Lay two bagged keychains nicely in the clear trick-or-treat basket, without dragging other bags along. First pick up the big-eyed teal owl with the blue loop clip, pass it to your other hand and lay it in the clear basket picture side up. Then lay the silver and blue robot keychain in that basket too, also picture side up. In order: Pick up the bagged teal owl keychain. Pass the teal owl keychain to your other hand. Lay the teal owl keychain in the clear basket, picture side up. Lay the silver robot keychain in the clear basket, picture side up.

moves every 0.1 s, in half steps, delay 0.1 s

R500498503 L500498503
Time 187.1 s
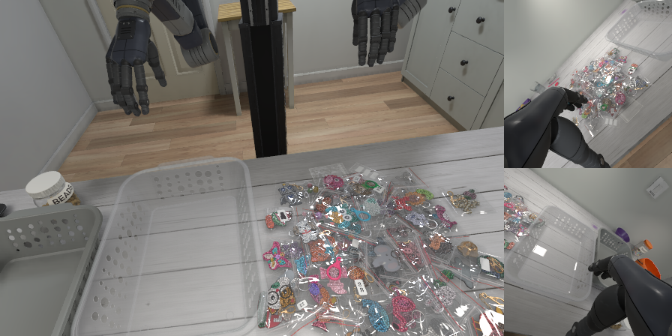C541 R445559389500600500489500401096t515488623i521606624m504606625r487607622l472604602e458563467 L556556412500600500511500599096t515512623i521394624m504394625r487393622l472396602e603554480

L500500503
L498504501
R497498502e500506490 L497510502e500512497
Re500510486 L498516504e501518494
Re500510483 L498520501e502522496
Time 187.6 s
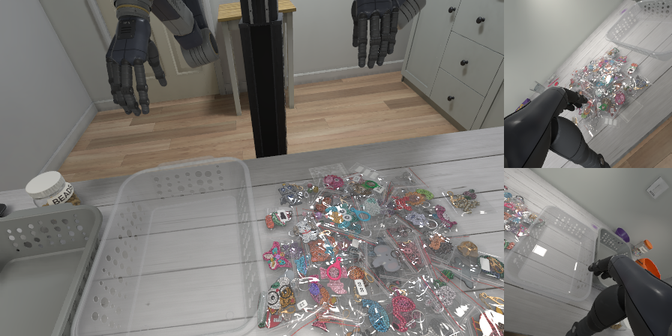C541 R445559389500600500489500401096t515488623i521606624m504606625r487607622l472604602e458563466 L556557412500600500511500599096t515512623i521394624m504394625r487393622l472396602e603555480

Re502510482 L498524501e500524497
Re502512479 L498528504e500530497
Re501514477 L498532504e499534498
Re500514476 L500536503e499536498
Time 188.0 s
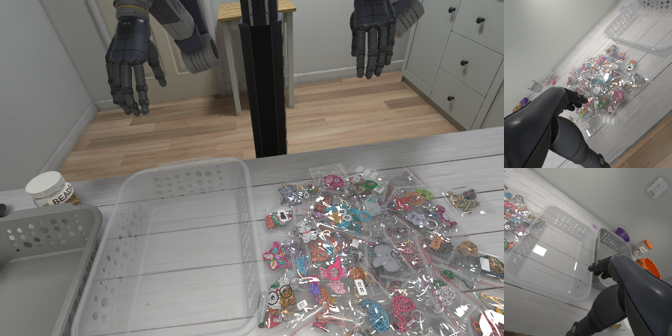C541 R445559389500600500489500401096t515488623i521606624m504606625r487607622l472604602e459566462 L556563412500600500511500599096t515512623i521394624m504394625r487393622l472396602e603561480

Re502514474 L498538501e499540498
R500498503e502514474 L498538501e499540498
Re500512476 L500540503e500540500
Re500512476 L500540503e500540500
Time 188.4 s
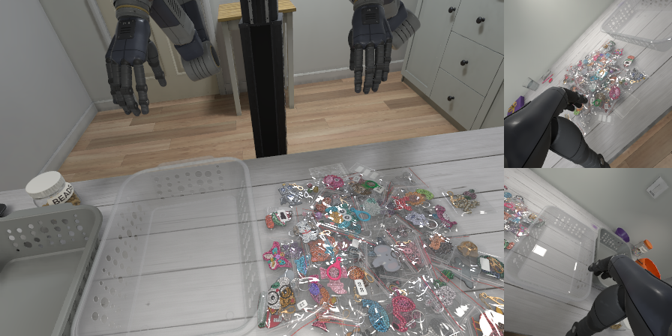C541 R445559389500600500489500401096t515488623i521606624m504606625r487607622l472604602e459569457 L556572412500600500511500599096t515512623i521394624m504394625r487393622l472396602e603570480

Re501512477 L498540504e499540498
Re499510478 L497538502e500540497
Re499510478 L498536501e502538496
Re498510480 L498532501e503534493
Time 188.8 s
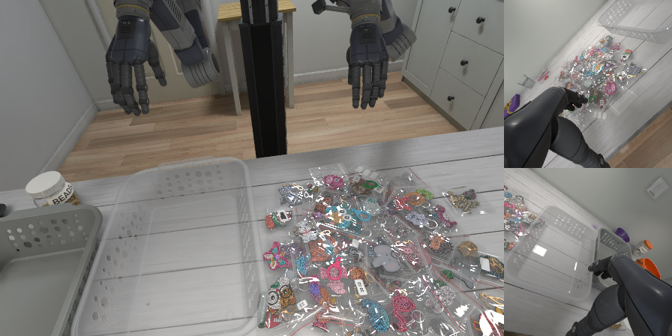C541 R445559389500600500489500401096t515488623i521606624m504606625r487607622l472604602e459572452 L556582412500600500511500599096t515512623i521394624m504394625r487393622l472396602e603579480

Re498508484 L500528503e501532494
Re499506488 L500524503e499526498
Re499506491 L498520504e500522500
R498502504e500506493 L498516504e500516500
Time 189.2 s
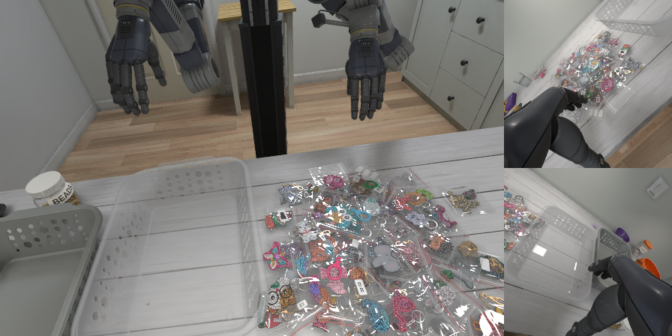C541 R445559389500600500489500401096t515488623i521606624m504606625r487607622l472604602e459574449 L556588412500600500511500599096t515512623i521394624m504394625r487393622l472396602e603586479

Re499504496 L498512501e500512497
hold
hold
R498498501
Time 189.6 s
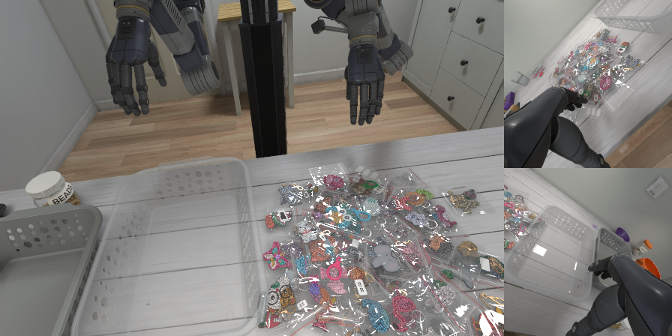C541 R445559389500600500489500401096t515488623i521606624m504606625r487607622l472604602e459575447 L556591412500600500511500599096t515512623i521394624m504394625r487393622l472396602e603589479

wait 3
Lm500502500
Li498500500m500519499r500511501l500502501
R500500503 Li496500500m500544485r500542494l502524507
Li495500500m501554462r502563467l506554496
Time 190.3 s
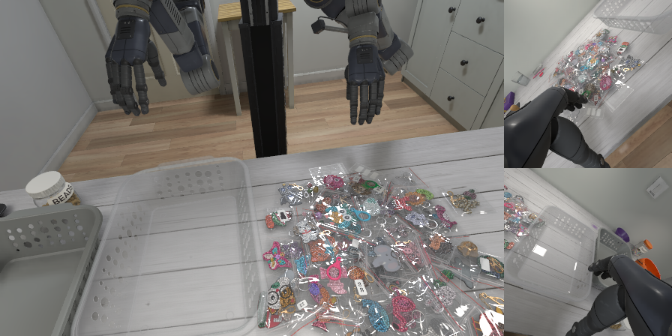C541 R445559389500600500489500401096t515488623i521606624m504606625r487607622l472604602e459575447 L556591412500600500511500599096t515512623i521394624m504400625r488396622l472396603e603589479

Lm502539457r503549448l507560468
Li498500500m502516470r502521458l505537455
Lm501504488l501510466
Lm500501494
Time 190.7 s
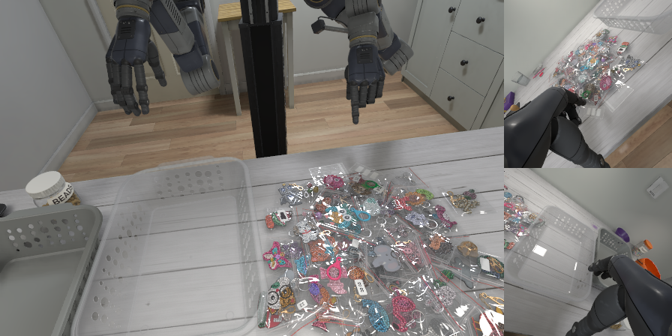C541 R445559389500600500489500401096t515488623i521606624m504606625r487607622l472604602e459575447 L556591412500600500511500599071t515512623i516396624m506456581r490460574l479462576e603589479

Lm500500496r500500498l500498495
Lr500500498l500499497
Ri501500500r500489501l500498501 Lr500500498l501500498
Ri502500500m501500500r500458494l502476507 Lr500500498
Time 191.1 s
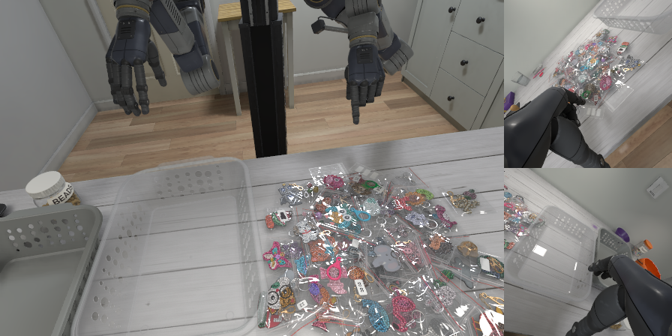C541 R445559389500600500489500401096t515488623i521606624m504606625r487607622l472604602e459575447 L556591412500600500511500599072t515512623i515394624m506456575r490460569l478461561e603589479

Ri502500500m502500500r502437467l506446496 Lr500500498
Rm502500500r503451448l507440468
Rl505463455 Lr500499499
Rl501490466
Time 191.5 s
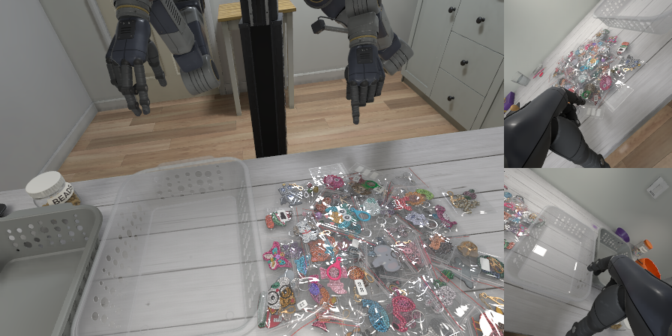C541 R445559389500600500489500401096t515488623i523605624m506606625r489542589l477548596e459575447 L556591412500600500511500599072t515512623i515394624m506456575r490461567l479461560e603589479

hold
Rr500500498l500502495 Lt500499500i500501500
Rr500501496l501501497 L498498501500502500500t500491502i500509502
Rr500501496 L498498497499506498500t500488501i500512501
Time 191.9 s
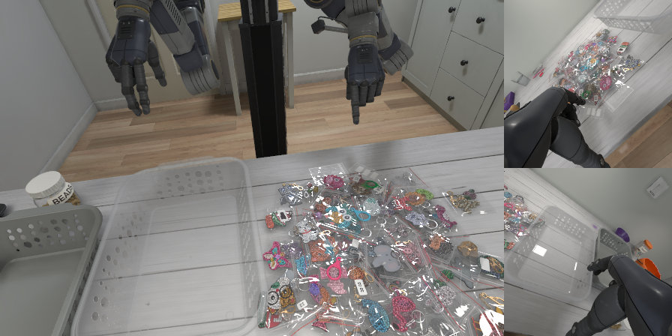C541 R445559389500600500489500401096t515488623i523606624m506606625r490539570l478539562e459575447 L556591412500600500511500599071t515512623i515395624m506456575r490460566l479461560e603589479

Rr500500498l500500499 L495500486499514496500t500486501i500515501
Rr500500499 L494500477499522496500t500489500i500512500
L491498470499528496500t500489500i500512500
L490498465501532494500t500489500i500512500
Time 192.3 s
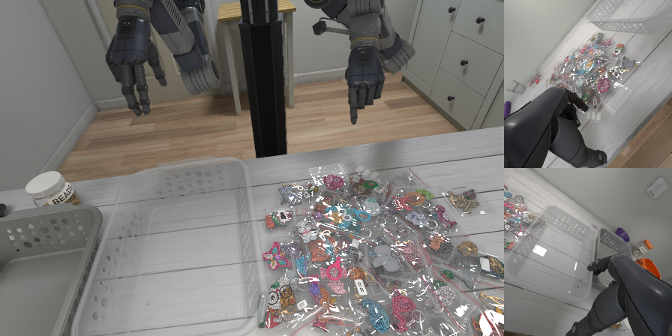C541 R445559389500600500489500401096t515488623i523606624m506606625r490540567l479539560e459575447 L555591408502600500522500598047t515496625i515412625m506456575r490460566l479461560e604587478

L491500462500534493500t500489500i500512500
L490500461498536494500t500490500i500505500
L490498461498536494500t500501500
L489498464498536494500t500491498i501513497m500500498r500500498l500499499
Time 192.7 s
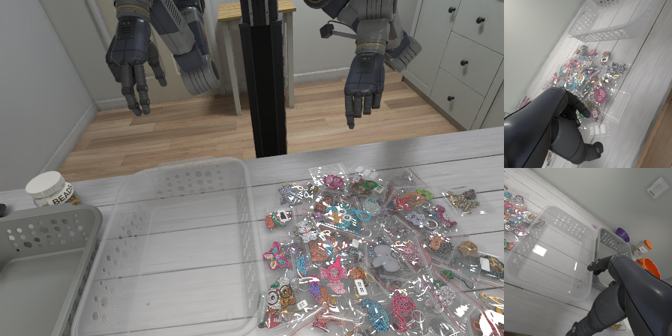C541 R445559389500600500489500401096t515488623i523606624m506606625r490540566l479539560e459575447 L554591400507600499546498589027t515483625i515426626m506456575r490460566l479461560e605583471

L489500464498536494500t500497500i500503500m500500499r500500499l500499500
L491500462500534493500t500497500i500501500e499470464
L491498462500534493500t501484497i501513497m500500499r500500499l500500499
L491498462498536494500t500499500i499498500m500500501r500500501l500501500
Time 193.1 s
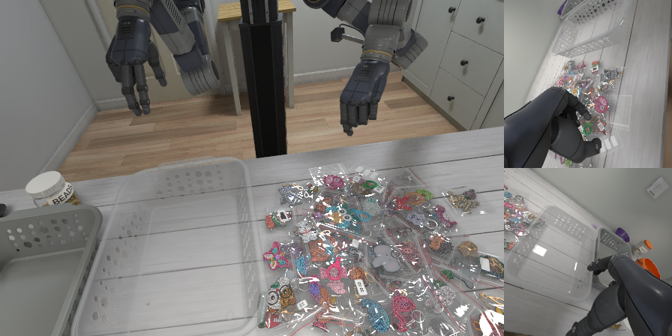C541 R445559389500600500489500401096t515488623i523606624m506606625r490540566l479539560e459575447 L552592391511599497568495573021t515479624i516430625m506456573r490460565l479460560e605577464

L491498462498536494500t500503500i499494501
L491498462500534493500
L489500464500534493500
L489500464498536494500
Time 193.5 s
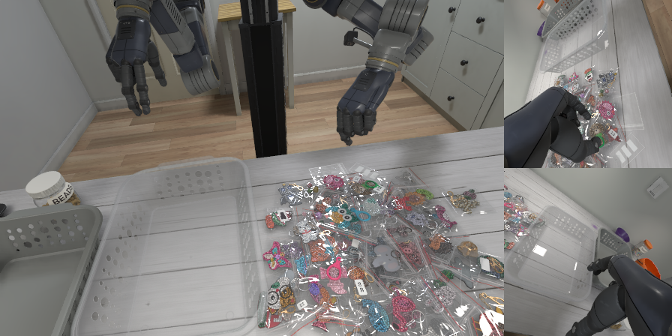C541 R445559389500600500489500401096t515488623i523606624m506606625r490540566l479539560e459575447 L550592381515599493585491552020t515477624i515429625m506456574r490460566l478461560e602571455

L491498462498536494500
L491498462500536493500
L491498462500536493500
L491498462498536494500
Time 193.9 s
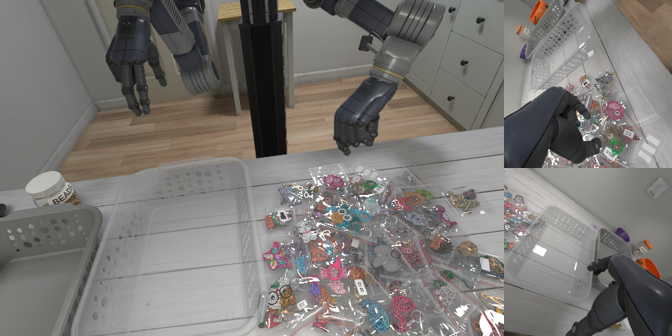C541 R445559389500600500489500401096t515488623i523606624m506606625r490540566l479539560e459575447 L548592372517598489595486526021t515478624i515428625m506456574r490460566l478461560e596565446

L492500464498536494500
L492500464499534491500
L489498464499534491500
L491498462498536494500
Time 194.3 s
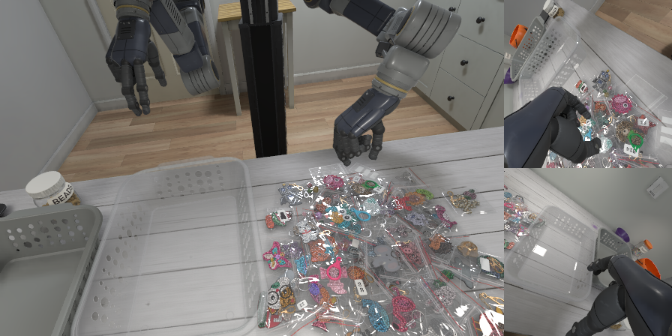C541 R445559389500600500489500401096t515488623i523606624m506606625r490540566l479539560e459575447 L547592363518597484598481500021t515478624i515428625m506456574r490460566l478461560e587558437

L492498464498534494500
L493498469498530494500
L495498479499522496500
L496500488499514496500
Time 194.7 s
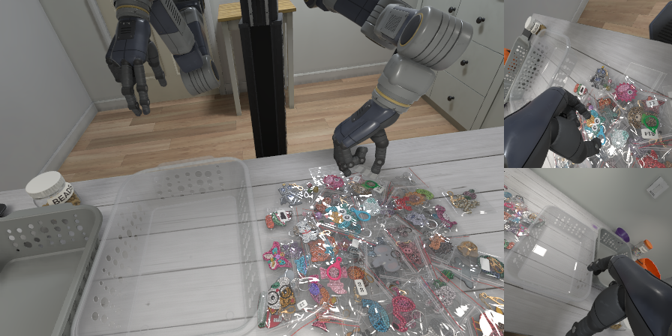C541 R445559389500600500489500401096t515488623i523606624m506606625r490540566l479539560e459575447 L545592355518596479594477475021t515478624i515428625m506456574r490460566l478461560e573548429

L498500497
L500498503499502498500
hold
hold
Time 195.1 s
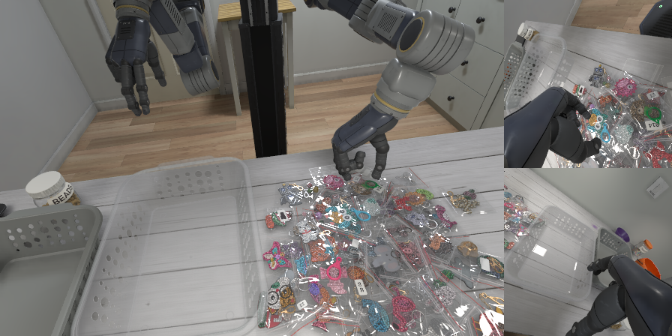C541 R445559389500600500489500401096t515488623i523606624m506606625r490540566l479539560e459575447 L544592353518596477592475469021t515478624i515428625m506456574r490460566l478461560e567544427

hold
hold
hold
L499498508
L497498510
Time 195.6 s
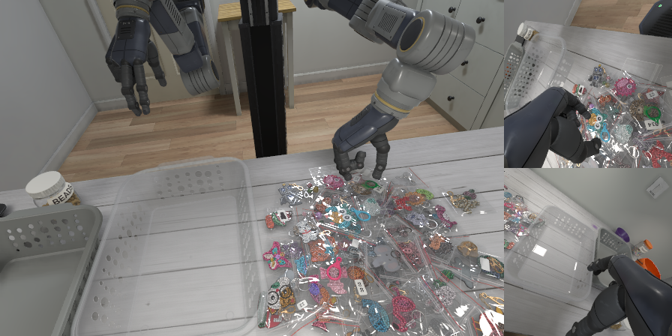C541 R445559389500600500489500401096t515488623i523606624m506606625r490540566l479539560e459575447 L544592353518596477592475469021t515478624i515428625m506456574r490460566l478461560e567544427

hold
hold
L495502506500502497500
L491506509500504493500
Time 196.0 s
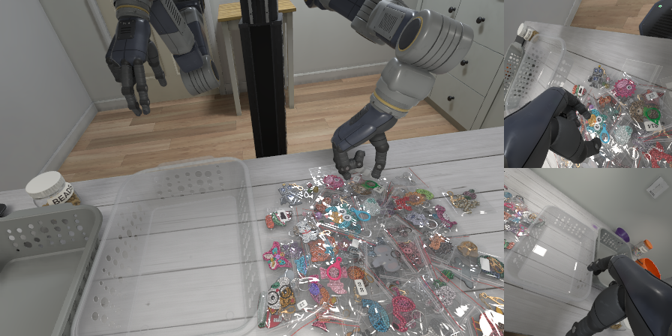C541 R445559389500600500489500401096t515488623i523606624m506606625r490540566l479539560e459575447 L544592353518596477592475469021t515478624i515428625m506456574r490460566l478461560e568545428

L484516511497506485500
L476524514496508476500
L471530518497512471500e484510499
L467532519497514468500e477506499
